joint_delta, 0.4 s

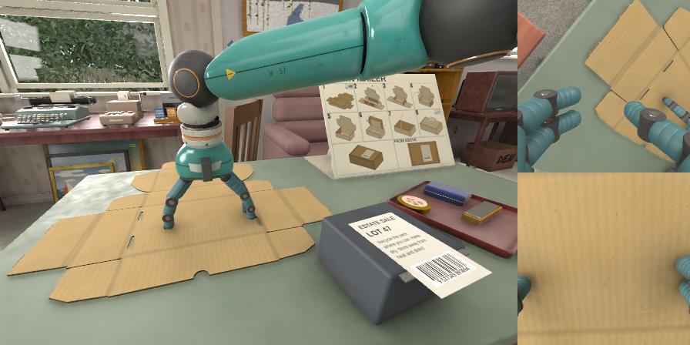R joints 92 31 -77 76 -106 77 -25, 553 -27 17, 11 0 -99, 1 -100 0, 126, tips 0 -73 145, 12 70 146, -12 75 145. L joints 75 85 -57 117 -90 64 0, 478 253 141, 22 -26 -94, 60 -72 34, 37, tips 0 27 145, 12 -27 146, -12 -27 146. Torso joints 437. Base. Camera 192 -24 251, 89 -24 -39, -26 -97 0

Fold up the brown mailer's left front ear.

R502477493497492505531487t500505502i500499500m500487504 L480469478501447474527490t500494499i500505499m500505499
